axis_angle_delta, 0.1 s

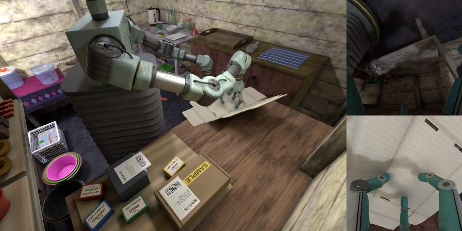R 594 -58 847, 0 0 -100, -31 95 0, 69, tips 0 -42 147, 37 21 147, -37 21 147. L 545 168 724, 2 -44 -90, 84 49 -22, 142, tips 0 109 127, 95 -55 129, -93 -54 130. Base. Camera 203 -729 1435, 6 73 -68, 99 -15 -6

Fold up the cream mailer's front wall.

right position: 0.0 -0.1 -1.2; gripper: 6.0; thumb: 0.0 0.5 0.0; index: -0.4 -0.2 0.0; middle: 0.5 -0.3 0.0
left position: 0.0 0.0 0.0; thumb: 0.0 0.0 0.0; index: 0.1 0.1 0.0; middle: -0.2 -0.1 -0.2
base: 0.0 0.0 0.0
